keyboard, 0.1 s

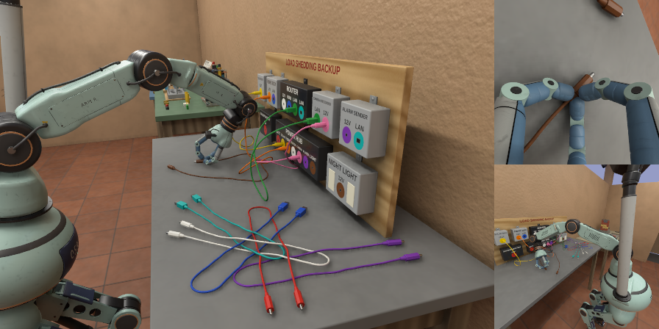R -174 416 1152, -61 79 1, -39 -31 87, 7, tips 0 -12 133, 10 6 133, -9 6 134. Base. Camera 424, -1 35 93, 100 4 0

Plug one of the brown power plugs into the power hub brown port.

> x7 thumb 0 1 -1 index -1 -1 -1 middle 2 -1 -2
